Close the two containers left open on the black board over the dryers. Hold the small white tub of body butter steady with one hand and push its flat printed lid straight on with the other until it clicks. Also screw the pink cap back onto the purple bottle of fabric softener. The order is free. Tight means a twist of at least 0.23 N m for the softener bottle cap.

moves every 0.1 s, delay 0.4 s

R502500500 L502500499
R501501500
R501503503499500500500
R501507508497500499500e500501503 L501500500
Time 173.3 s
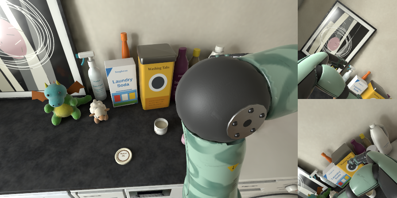C542 R536540323408520533537529588080t513490603i518589604m503590605e517523274 L416536263574508567567501426081t513510603i518411604m503411605e419559172

R501513514496500499500e501500504
R500518519495501498500e501501506
R499523523493501497500e501501508
R496528525491501497500e501502510
R493533527491500496500e502502511
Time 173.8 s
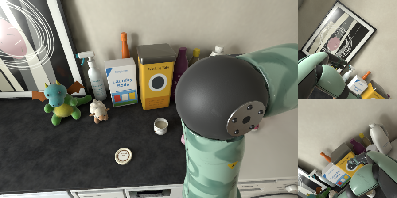C542 R535542326408522532537531587080t513490603i518589604m503590605e517523276 L416536263574508567567501426081t513510603i518411604m503411605e419559172

R490538529490500494500e502502512
R486542529490500493500e502503512
R481545527490499493500e502504513
R476547523490499492500e501504513
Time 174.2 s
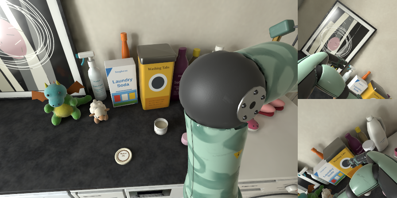C542 R534554337409529529539540583080t513490603i518589604m503590605e519524280 L416536263574508567567501426081t513510603i518411604m503411605e419560172

R471547520491498492500e501505513
R467547515492497491500e502505514
R463545510493496491500e501505513
R459541505495496491500e501506513
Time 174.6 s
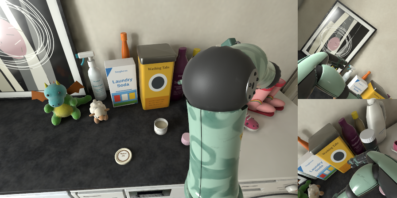C542 R526573349412542522542548577080t513490603i518589604m503590605e520525285 L416536263574508567567501426081t513510603i518411604m503411605e419559172

R456535500496496492500e501506512
R455529495498495492500e502505511
R455523491499494493500e502506511
R456517487500495495500e502506510
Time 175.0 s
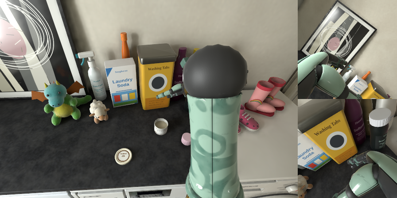C542 R510594355417555512544551574080t513490603i518589604m503590605e522527291 L416536263574508567567501426081t513510603i518411604m503411605e419560171

R458510485502495496500e502506509
R461504484503495496500e501505509
R465499483503496497500e501505508
R469495483503497499500e501504507
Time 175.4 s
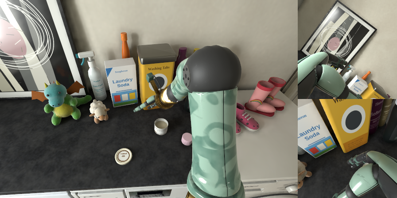C542 R490606353423564504544549575080t513490603i518589604m503590605e524529295 L416536263574508567567501426081t513510603i518411604m503411605e419560171

R473493483503497500500e501504507
R478490484504497500500e502504506
R483490487503498500500e502504505
R487490489502498501500e501504505
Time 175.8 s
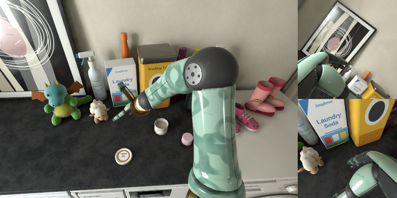C542 R475608347427568502542543580080t513490603i518589604m503590605e525531297 L416536263574508567567501426081t513510603i518411604m503411605e419560171

R490492491502499501500e500503504
R494494494502499501500e499502504
R498497497e499502503
R500499498e498502502
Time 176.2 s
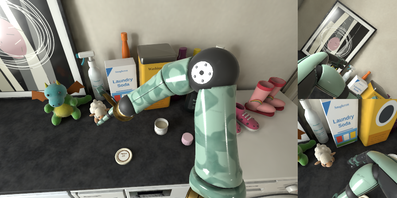C542 R464604340428569503540539583080t513490603i518589604m503590605e526532299 L416536263574508567567501426081t513510603i518411604m503411605e419560171

R501500499500500500500
hold
hold
R502500500
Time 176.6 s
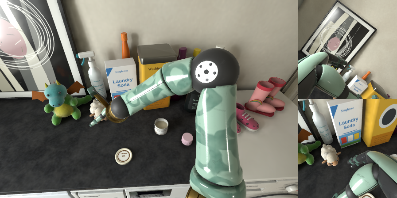C542 R461601338427568504538537585080t513490603i518589604m503590605e527532300 L416536263574508567567501426081t513510603i518411604m503411605e419560171

hold
R501502499
R500507495500498498500e498507509
R499514492499495495500e501515518
R499518490499493493500e503522524
R500519491500493493500e505528528
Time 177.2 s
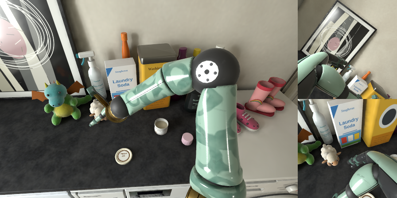C542 R461601338427568504539537585080t513490603i518589604m503590605e527532300 L416536263574508567567501426081t513510603i518411604m503411605e419560171

R504517494501494493500e510535530
R510513501503496494500e515540528
R518508511505501494500e519543523
R528503520506506494500e524543517
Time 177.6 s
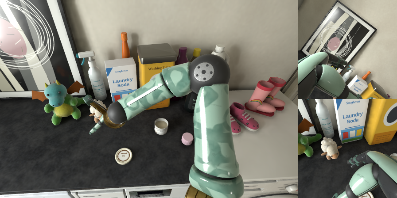C542 R460608333434575497534534588080t513490603i518589604m503590605e529541309 L416536263574508567567501426081t513510603i518411604m503411605e420560171

R538501527507511493500e526539510
R547499530507514492500e525532503
R550498528506516491500e524528500
R547498522505515492500e519519497
